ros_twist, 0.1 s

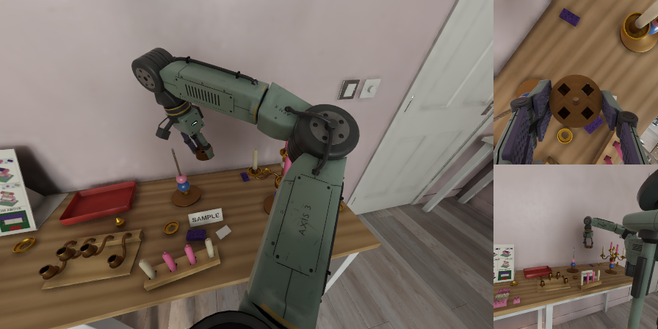R 723 19 280, 18 -25 -95, -80 -60 0, 57. Base. Camera 241 -19 562, 78 -18 -59, -22 -98 0

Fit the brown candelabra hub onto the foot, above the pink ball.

twist: {linear: {x: 0.153, y: 0.124, z: 0.014}, angular: {x: 0.01, y: 0.00, z: -0.04}}
gripper: {position: 0.047}
cmd_vel: {linear: {x: 0.000, y: 0.000}, angular: {z: 0.00}}
